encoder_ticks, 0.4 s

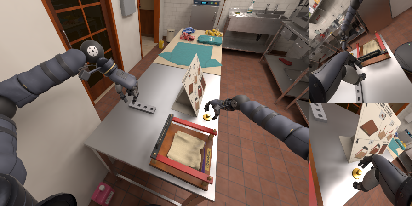R joints 68 32 -84 60 79 -39 -3, 697 -195 96, 0 0 -100, 87 50 0, 55, tips 15 12 124, 24 82 126, 6 82 125, -10 40 66, -21 39 60. L joints 76 61 -65 103 112 -77 -45, 481 218 318, 0 0 -100, -8 100 0, 8, tips 15 -30 124, 15 -63 125, 6 -44 74, -10 -40 66, -21 -39 60. Torso joints 796. Base. Head 14 45. Camera 129 20 690, 69 17 -71, 24 -97 0
2823,2415,1097,2726,2946,1605,2009,55,15,12,124,24,82,126,6,82,125,-10,40,66,-21,39,60,2911,2739,1308,3222,3321,1174,1539,8,15,-30,124,15,-63,125,6,-44,74,-10,-40,66,-21,-39,60,796,0,0,2048,2207,2559

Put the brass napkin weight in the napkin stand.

2850,2375,1046,2685,2825,1611,2264,55,15,12,124,24,82,126,6,82,125,-10,40,66,-21,39,60,2912,2739,1309,3221,3321,1174,1539,8,15,-30,124,15,-63,125,6,-44,74,-10,-40,66,-22,-39,59,795,0,0,2048,2206,2559
